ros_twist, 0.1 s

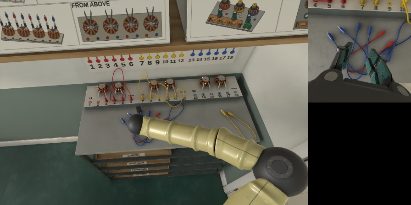R 710 -60 84, 43 11 -90, 3 -99 -10, 50. Base. Camera 302 -233 965, 53 13 -84, 20 -98 -3

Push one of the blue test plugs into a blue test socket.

twist: {linear: {x: 0.023, y: -0.163, z: -0.031}, angular: {x: -0.15, y: 0.95, z: -0.18}}
gripper: {position: 0.050}
cmd_vel: {linear: {x: 0.000, y: 0.000}, angular: {z: 0.00}}
